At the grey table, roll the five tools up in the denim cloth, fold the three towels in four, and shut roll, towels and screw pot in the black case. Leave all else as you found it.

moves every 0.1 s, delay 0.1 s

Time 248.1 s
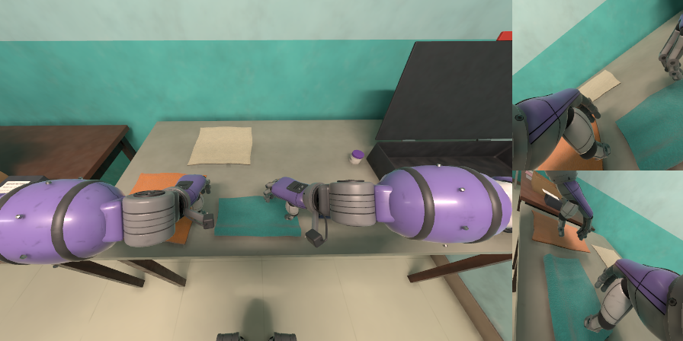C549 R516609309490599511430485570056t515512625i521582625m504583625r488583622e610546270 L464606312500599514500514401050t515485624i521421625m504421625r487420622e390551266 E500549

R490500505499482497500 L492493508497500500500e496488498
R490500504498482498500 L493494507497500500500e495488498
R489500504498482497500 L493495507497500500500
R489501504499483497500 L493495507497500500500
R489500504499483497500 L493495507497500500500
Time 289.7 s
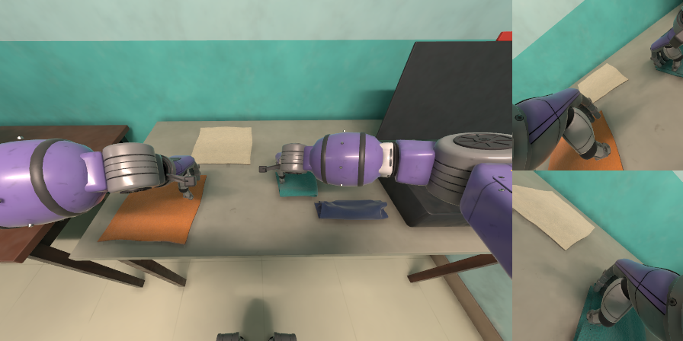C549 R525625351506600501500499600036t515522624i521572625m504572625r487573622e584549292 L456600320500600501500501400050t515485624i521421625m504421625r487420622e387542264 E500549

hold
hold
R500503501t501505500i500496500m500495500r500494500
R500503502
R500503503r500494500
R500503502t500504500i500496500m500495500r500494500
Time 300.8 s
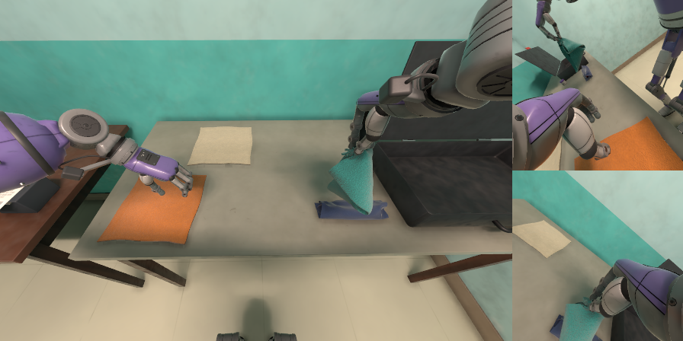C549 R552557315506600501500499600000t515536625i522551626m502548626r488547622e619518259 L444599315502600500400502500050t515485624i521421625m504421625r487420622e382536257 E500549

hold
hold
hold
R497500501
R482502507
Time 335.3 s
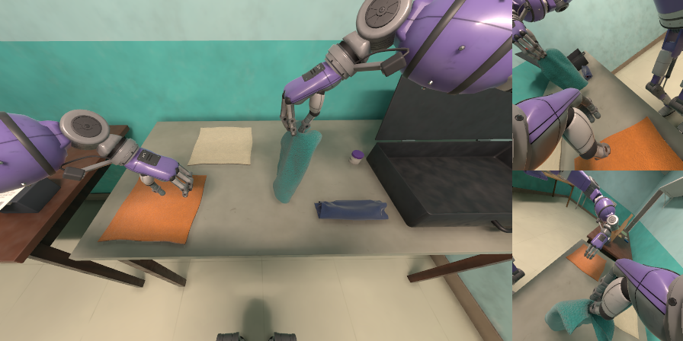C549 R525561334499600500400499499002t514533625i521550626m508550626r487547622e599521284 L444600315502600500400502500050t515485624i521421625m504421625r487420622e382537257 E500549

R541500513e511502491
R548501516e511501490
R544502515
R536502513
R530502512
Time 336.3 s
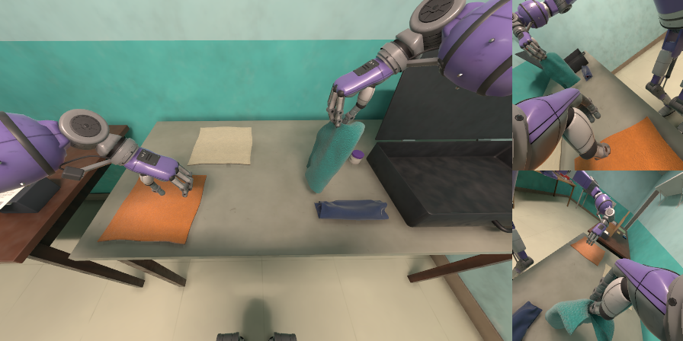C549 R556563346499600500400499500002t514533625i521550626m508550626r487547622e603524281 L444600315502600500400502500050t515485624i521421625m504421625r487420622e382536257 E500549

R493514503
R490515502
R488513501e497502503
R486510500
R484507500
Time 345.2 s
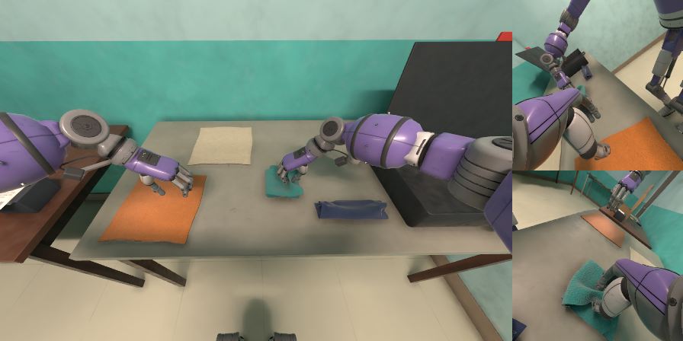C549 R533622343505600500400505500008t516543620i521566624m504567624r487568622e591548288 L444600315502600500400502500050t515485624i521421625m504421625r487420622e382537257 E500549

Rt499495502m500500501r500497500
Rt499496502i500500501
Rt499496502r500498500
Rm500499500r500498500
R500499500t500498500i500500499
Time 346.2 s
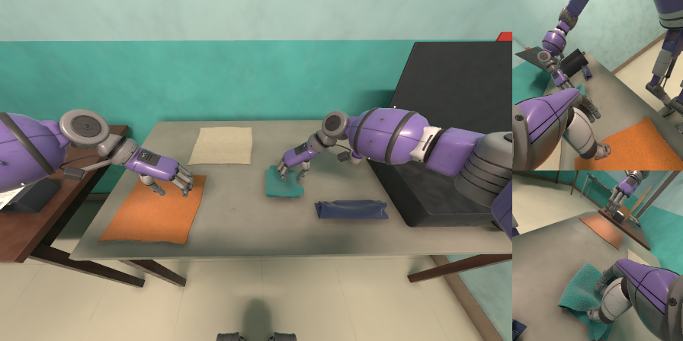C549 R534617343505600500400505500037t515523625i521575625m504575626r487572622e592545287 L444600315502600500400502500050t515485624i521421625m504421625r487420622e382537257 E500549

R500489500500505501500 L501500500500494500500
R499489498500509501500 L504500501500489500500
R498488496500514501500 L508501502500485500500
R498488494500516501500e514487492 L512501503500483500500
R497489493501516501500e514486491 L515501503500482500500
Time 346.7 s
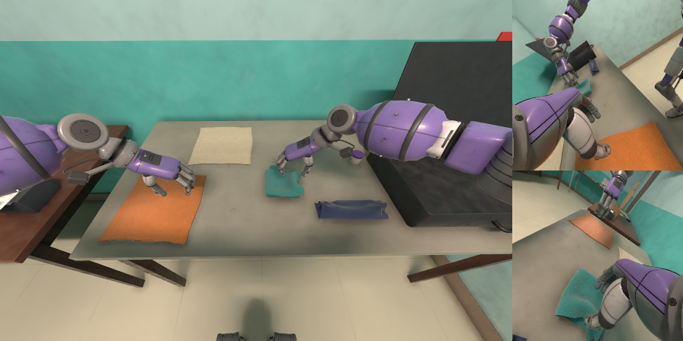C549 R533610342504600500401504514049t515515624i521579625m504579625r487579622e597541285 L445600316501600500401501484050t515485624i521421625m504421625r487420622e382536255 E500549

R496489491501515502500e513487491 L517501504500482500500
R495490490500515502500 L519501505500483500500
R495491490500516502500 L521501505500482500500
R495492489500516502500 L521501505500482499500
R495494489500516501500 L520501504500482499500
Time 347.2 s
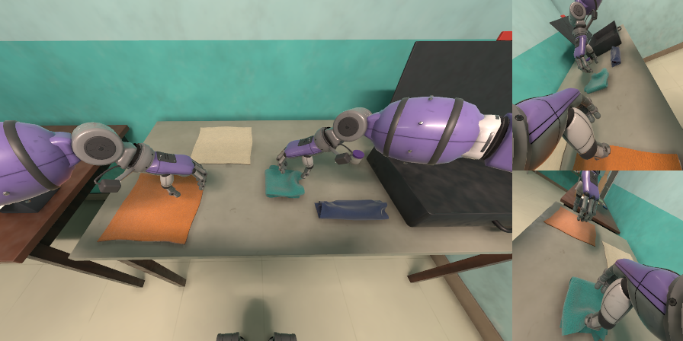C549 R531604337502600500409501543050t515514624i521579625m504579625r487579622e604534280 L455600318500600500412500452050t515485624i521421625m504421625r487420622e382536257 E500549

R495495490500516501500 L518501504500482500500
R495497491500516501500 L516501504501483500500
R496499492500517501500 L515501504501483500500
R497500493500517501500 L513501503500483500500e507502512
R497500494500517500500 L512502503500484500500e509504513
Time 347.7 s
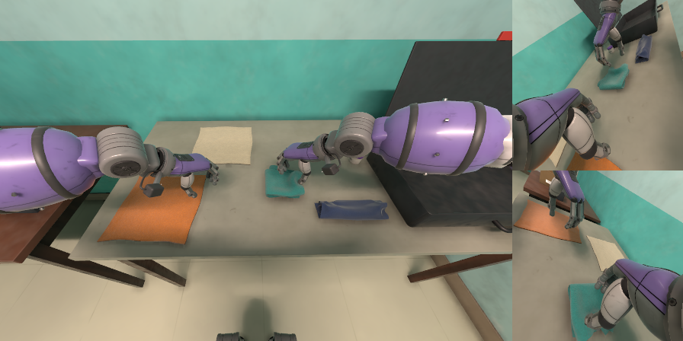C549 R528602332500600500427500568050t515514624i521579625m504579625r487579622e606531277 L465601320500600501432501427050t515485624i521421625m504421625r487420622e386538263 E500549

R496500493500518500500 L512501504500484500500e509507513
R496501493500518500500 L511502503500484500500e510509513
R497501494500518500500 L511502503500484500500e511508514
R497500494500518500500 L511501503501483499500
R497501494500518500500 L510502503501483500500
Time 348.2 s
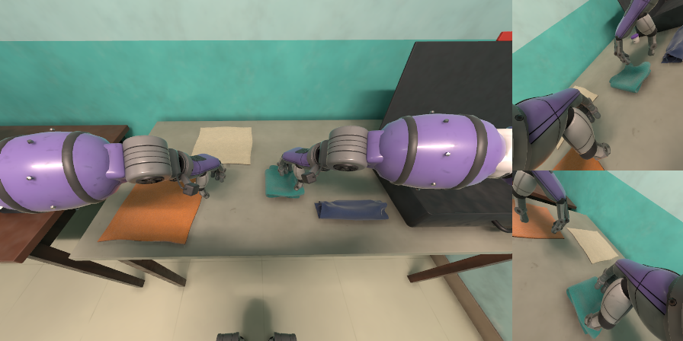C549 R527602329500600501452499588050t515514624i521579625m504579625r487579622e606535278 L471602322500600501457501410050t515485624i521421625m504421625r487420622e391542270 E500549

R497501494500518500500e491504508 L510502503500484500500
R497501495500518500500 L510502503500485500500
R497501495501517500500 L509502502500485500500
R497502494500517500500 L508502502500484500500
R498502495500516500500 L507502502500486501500
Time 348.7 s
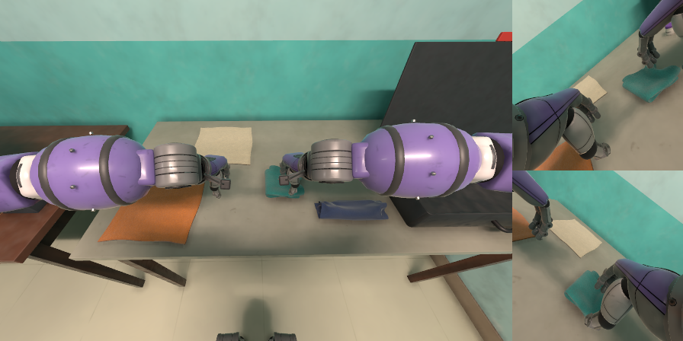C549 R525603326499600501485498599050t515514624i521579625m504579625r487579622e601539282 L476603324501600501486501401050t515485624i521421625m504421625r487420622e399547278 E500549

R499501498500510499500 L504502501500491501500
L502500501500497500500
L500500500
hold
hold
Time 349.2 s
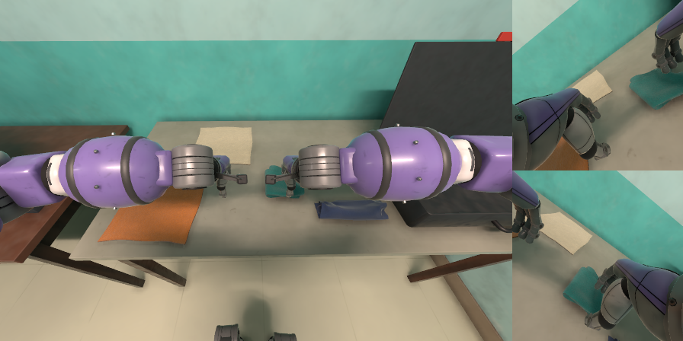C549 R525604325500600501500499600050t515514624i521579625m504579625r487579622e598541284 L478604324500600501500501400050t515485624i521421625m504421625r487420622e404549282 E500549

hold
B500501500
B500504500
B500508500
B500512500
B500515500
B500519500
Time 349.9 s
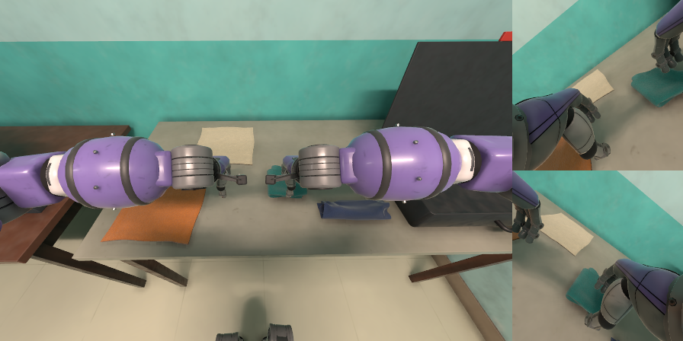C549 R524604325500600501500499600050t515514624i521579625m504579625r487579622e598541284 L478604324500600501500501400050t515485624i521421625m504421625r487420622e404549282 E500549

B500523500
B500526500
B500528500
B499531500
B499533500
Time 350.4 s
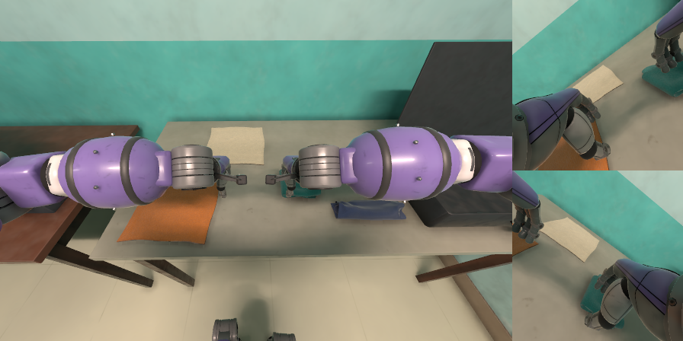C549 R525604325500600501500499600050t515514624i521579625m504579625r487579622e598541284 L478604324500600501500501400050t515485624i521421625m504421625r487420622e404549282 E500549

R499500499 B500535500
B500536499
B500537499
B500538500
B500539500
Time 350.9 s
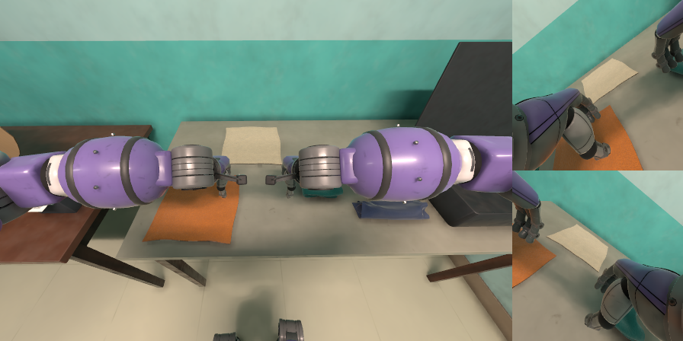C549 R525604324500600501500499600050t515514624i521579625m504579625r487579622e598541284 L478604324500600501500501400050t515485624i521421625m504421625r487420622e404549282 E500549

B499538500
B499537500
B500536500
B500536500
B500534500
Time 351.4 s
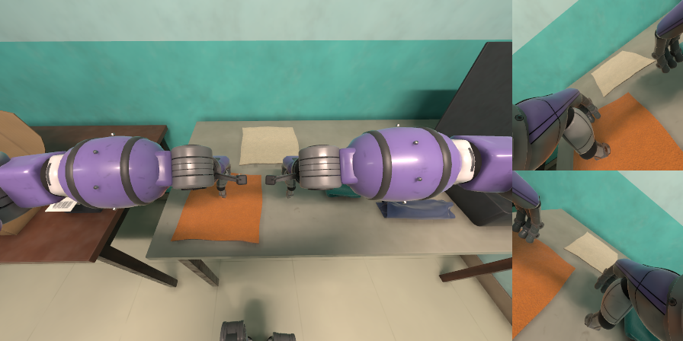C549 R525604324500600501500499600050t515514624i521579625m504579625r487579622e598541284 L478604324500600501500501400050t515485624i521421625m504421625r487420622e404549282 E500549

B500532500
B500529500
B499526500
B499523500
B500520500
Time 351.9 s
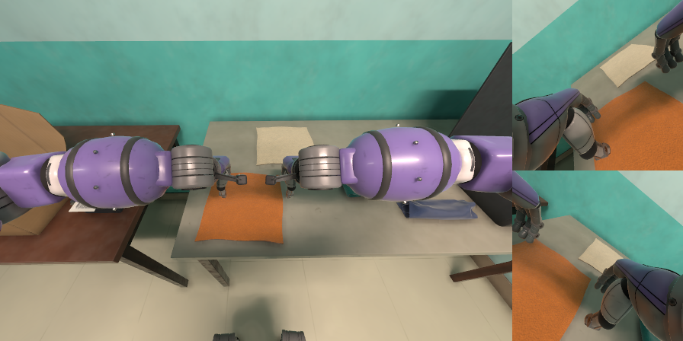C549 R525604324500600501500499600050t515514624i521579625m504579625r487579622e598541284 L478604324500600501500501400050t515485624i521421625m504421625r487420622e404549281 E500549

B500517500
B500513500
B500509500
B500506500
hold
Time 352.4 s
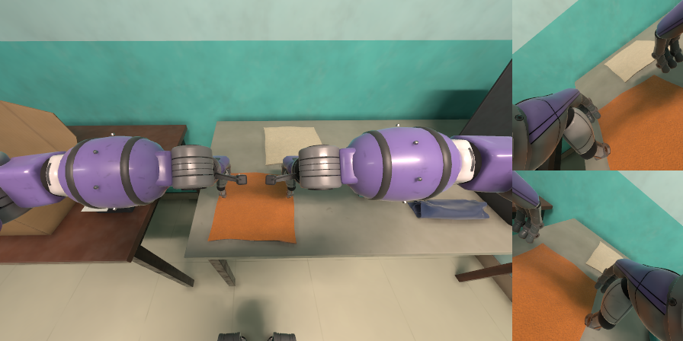C549 R525604324500600501500499600050t515514624i521579625m504579625r487579622e598541284 L478604324500600501500501400050t515485624i521421625m504421625r487420622e404549282 E500549

hold
hold
R501515499500501500500 L501515501500501500500
R500530499 L500529503
R500533500500502500500 L500533503500502500500
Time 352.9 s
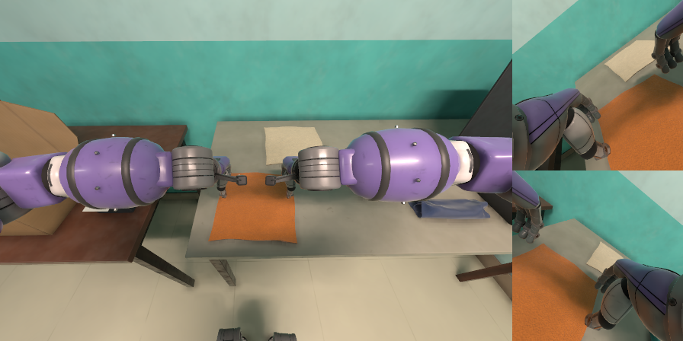C549 R525606324500600501500499600050t515514624i521579625m504579625r487579622e598542284 L478606325500600501500501400050t515485624i521421625m504421625r487420622e404551281 E500549

R501530500e495515500 L501531503500502500500
R501526499500502500500e496511500 L501526502500502500500
R500521499500502500500 L501521501500502500500
R500516499 L500516501
R500513500500501501500 L500513500500501500500
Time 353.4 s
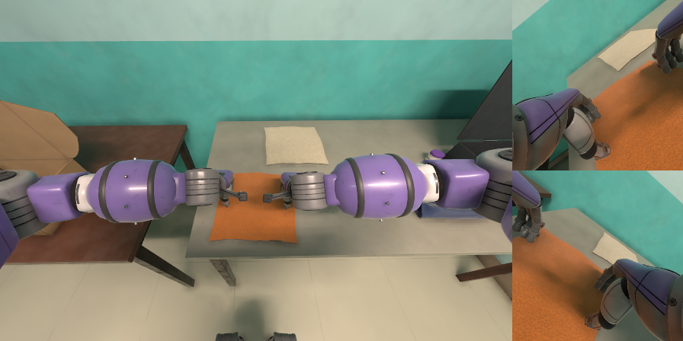C549 R525621324500600501504499600050t515514624i521579625m504579625r487579622e595550284 L479621326500600501496501400050t515485624i521421625m504421625r487420622e406558280 E500549

R500510500 L500510500e501501500
R500507500 L500508500
R500505500 L500505501
R500504500 L500504500
hold
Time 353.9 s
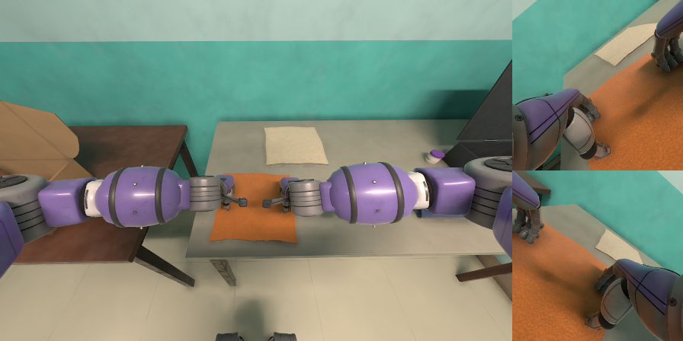C549 R525627324500600501505499600050t515515624i521579625m504579625r487579622e594553283 L478627326500600501495501400050t515485624i521421625m504421625r487420622e407559280 E500549

hold
Rt500503500i500497500m500498500r500497500 Lt500496500i500503500m500503500r500503500
Rt500506500i500495500m500496500r500495500 Lt500494500i500505500m500505500r500505500
Rm500496500r500495500 Lr500506500
Rt500505500i500495500m500496500r500494500 Lt500495500i500505500m500505500r500506500
Rt500505500i500495500m500496500r500494500 Lt500496500i500505500m500505500r500506500
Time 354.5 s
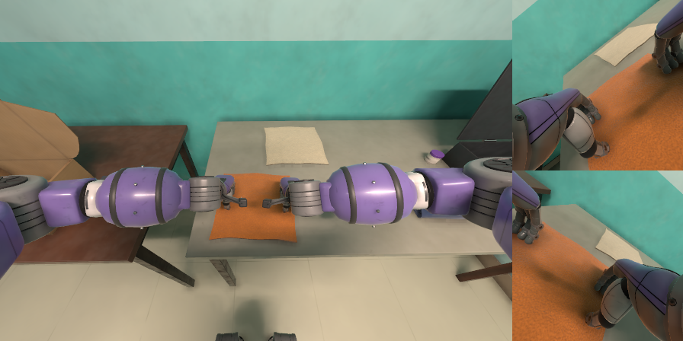C549 R525627324500600501505499600043t515518624i521575625m504576625r487575622e594554284 L478627326500600501495501400042t515482624i521425625m504425625r487425622e407559280 E500549

Ri500495500m500496501r500494500 Lt500496500i500505500m500505500r500506500
Rt500505500i500495500m500496501r500494500 Lt500496500i500505500m500505500r500506500
Rt500505500i500495500m500495500r500494500 Lt500496500i500505500m500505500r500506500
Rt500505500i500495500m500495500r500494500 Lt500496500i500505500m500505500r500506500
Rt500505500i500495500m500495500r500494500 Lt500495500i500505500m500505500r500506499
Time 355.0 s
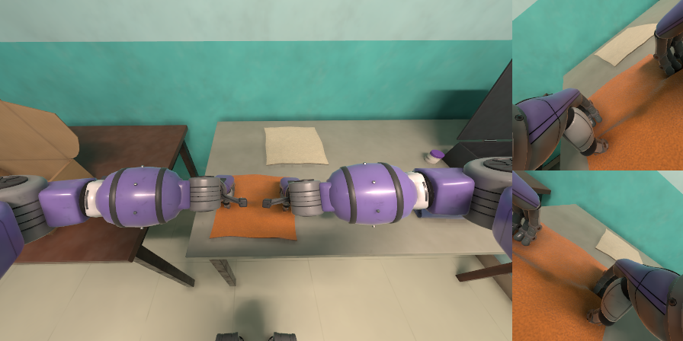C549 R525627324500600501505499600032t515522625i521568625m504570625r487566622e594554284 L479627326500600501495501400031t515478624i521432625m504432625r487434622e407559280 E500549

Rt500506500i500495500m500495500r500494500 Lt500495500i500505500m500505500r500506499
Rt500506500i500495500m500495500r500494500 Lt500495500i500505500m500505500r500506500
Rt500506500i500494500m500495500r500494500 Lt500495500i500505500m500505500
Rt500507500i500494500m500495500r500494499 Lt500494500i500505500m500505500r500505500
Rt500507499i500494499m500495500r500494499 Lt500494500i500506500m500505500r500506500
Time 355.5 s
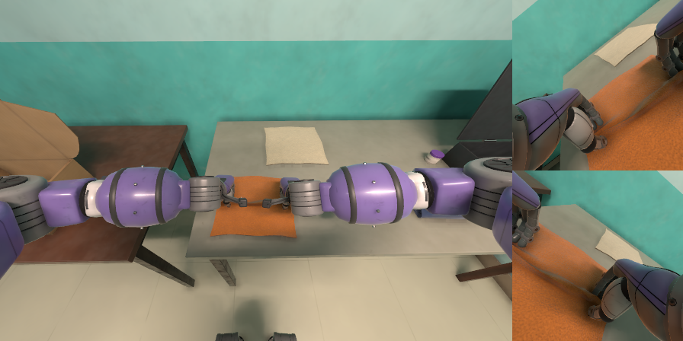C549 R525627324499600501505499600018t515528625i521562626m504562625r487557622e594554284 L479627326500600501495501400018t515472625i521439626m504439625r487443622e407559280 E500549

R501503500t500508499i500493499m500495500r500494500 Lt500494500i500506500m500505500r500506500
Rt500508499i500494500m500495500r500495500 Lt500494500i500506500m500505500r500505500
Rt500505500i500495500m500495500r500496500 Lt500493499i500506499m500505500r500505500
Rt500502499i500493499m500494500 Lt500492499i500507499m500505500
Ri500492498m500494499 Lt500497499i500507499m500506500
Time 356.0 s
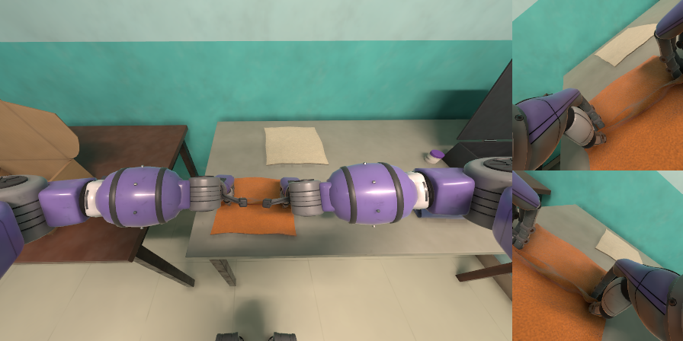C549 R525626324499600501504499600007t515533625i521555626m504556626r487548622e594554284 L479627326500600501495501400006t515467625i521446626m504446626r487451622e407559280 E500549

Rm500493499 Li500502499m500506499
Rm500493499 Lt501488497i499506498m500503498
Rt502515496i499494497m501497498 Lt502477493i499512496m500504497
Rt503526491i498488495m501495496 Lt503467487i498518492m501507495
Rt504534486i498483492m501493495 Lt504465485i498519491m501509495
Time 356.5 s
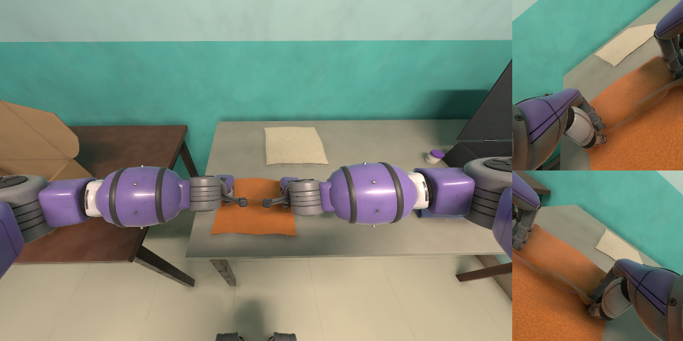C549 R525626324499600501504499600004t514531625i521550625m504550626r487547622e594554284 L479627326500600501495501400004t515467625i521448626m504449626r487453622e407559280 E500549

hold
Rt504531487
hold
hold
R501499500m501491495 L499499500
R501495500 L499494500
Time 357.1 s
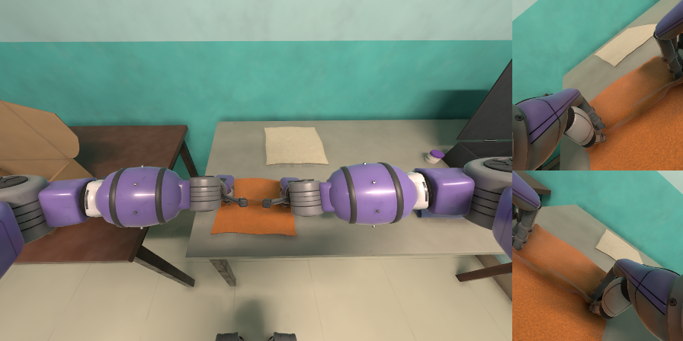C549 R525626324499600501504499600001t514535625i521551626m504552626r487547622e594554284 L479626326500600501495501400002t514465625i521447626m504449625r487453622e407559280 E500549

R501491500 L499490500
R500487500 L499487500
R500486500 L500486500
R500485500e501490503 L500485500
R500483501 L500483501
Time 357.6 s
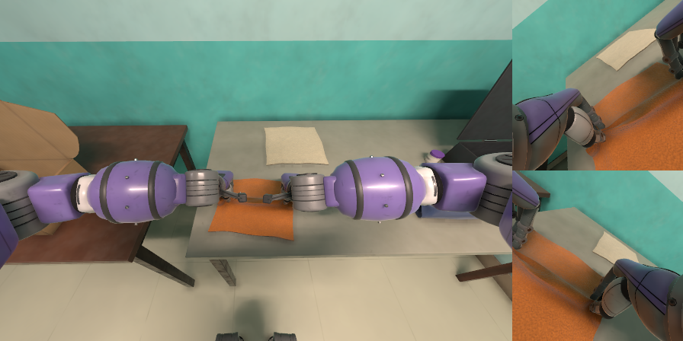C549 R525621324500600501505499600001t514535625i521551626m504552626r487547622e595551283 L479620326500600501495501400002t514465625i521447626m504449625r487453622e406557280 E500549

R500480501500499499500 L500481501500499500500
R500478502 L500478501e499487504
R500476503500499500500 L500476501500499500500
R501477504 L500477501500498500500
R501478505500499500500 L500479502
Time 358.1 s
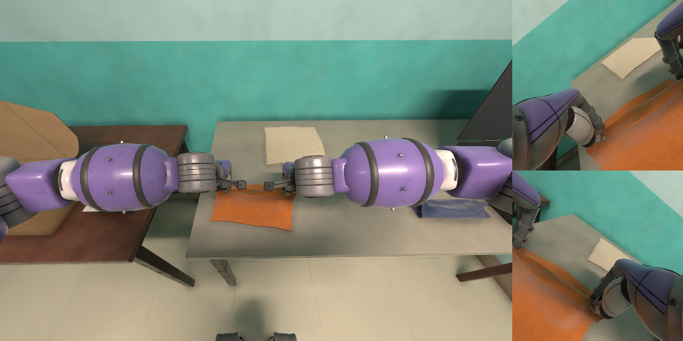C549 R525609325500600501503499600001t514535625i521551626m504552626r487547622e597545284 L478609327500600501497501400002t514465625i521447626m504449625r487453622e404552281 E500549

R500479508500498500500e501485502 L500479505500499500500
R499480511500498500500 L499480509
R500481515 L500482513499498500500
R500484518500499500500 L500484515
R500489519 L500488517
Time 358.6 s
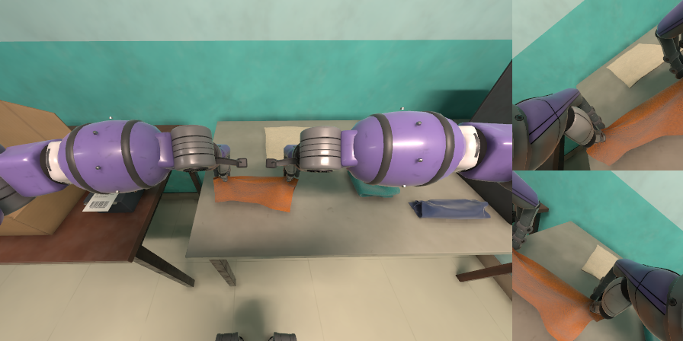C549 R525598331500600501501499600001t514535625i521551626m504552626r487547622e598538285 L479598331500600500500500400002t514465625i521447626m504449625r487453622e405547283 E500549

R500492520500499500500 L500492519e505492506
R500495521 L500495521e506493506
R500497521 L500497521e506496505
R500498514 L500498514501499500500
L499500505
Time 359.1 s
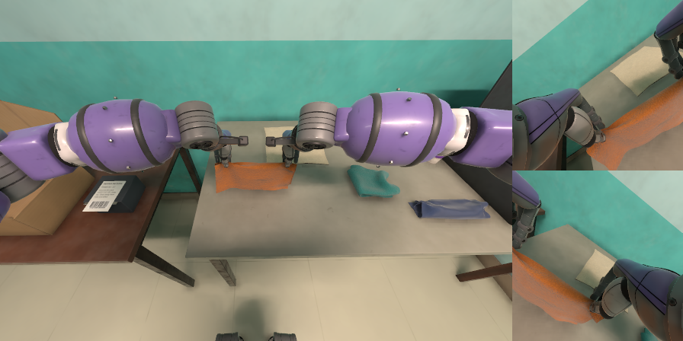C549 R525595342500600501500499600001t514535625i521551626m504552626r487547622e595536287 L478594341500600500500500400002t514465625i521447626m504449625r487453622e408543286 E500549

hold
hold
hold
hold
R501508496502500500500 L501508495502500500500
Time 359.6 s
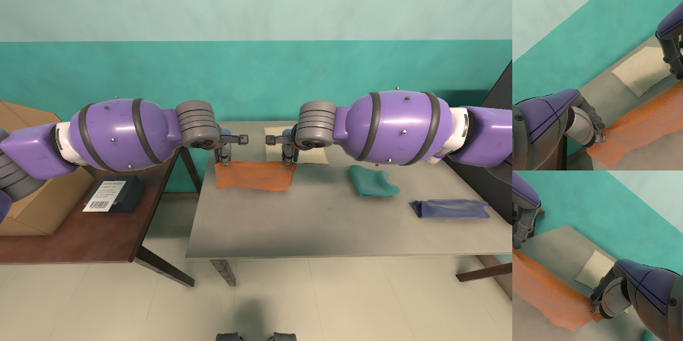C549 R525594342500600501500499600001t514535625i521551626m504552626r487547622e595536287 L478594342500600501501501400002t514465625i521447626m504449625r487453622e408543287 E500549

R502515491504500500500 L502515490504500500500
R502515487504500500500 L502514487504500500500
R502509485504500500500 L501509485504500500500
R501506482504500500500e508503494 L501506482504500500500
R501504480504500500500 L502504480504500500500
